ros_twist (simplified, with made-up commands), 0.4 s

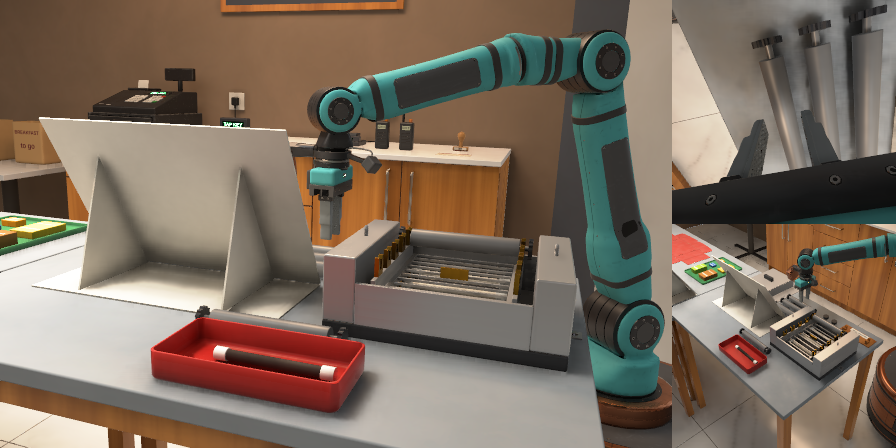R 701 -300 41, 0 0 -100, 87 49 0, 37. Camera 1440 533 296, -65 -73 -21, -75 67 3

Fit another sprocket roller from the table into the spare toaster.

twist: {linear: {x: 0.001, y: 0.000, z: -0.077}, angular: {x: 0.00, y: 0.00, z: 0.00}}
gripper: {position: 0.037}
